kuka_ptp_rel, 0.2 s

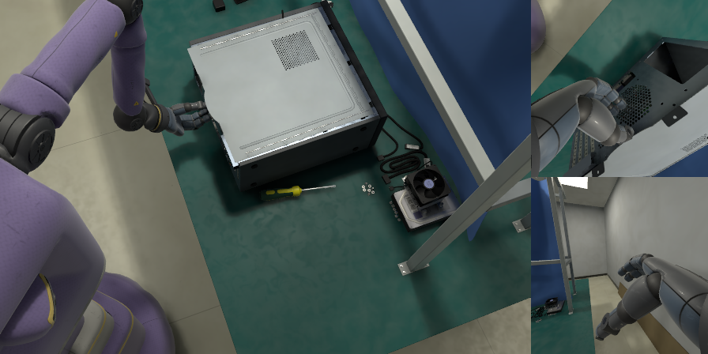R joints 51 46 -39 130 -135 52 -106, 470 -91 480, 21 76 -61, 92 6 39, 83, tips 17 -11 104, 26 92 107, 7 92 107. L joints 3 93 -86 115 -32 -64 -22, 172 617 130, 71 70 -7, 6 4 100, 31, tips 17 -17 106, 26 -63 107, 7 -63 107. Torso joints 430. Camera 563 15 1400, -13 37 -92, 91 42 3

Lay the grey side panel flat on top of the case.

L: PTP_REL {A1 -0.77, A2 -0.64, A3 -0.70, A4 1.05, A5 -0.74, A6 -2.13, A7 0.23}
L: GRIP(34.9)
L: SET_thumb({thumb_x 0.4, thumb_y 1.1, thumb_z -0.3})
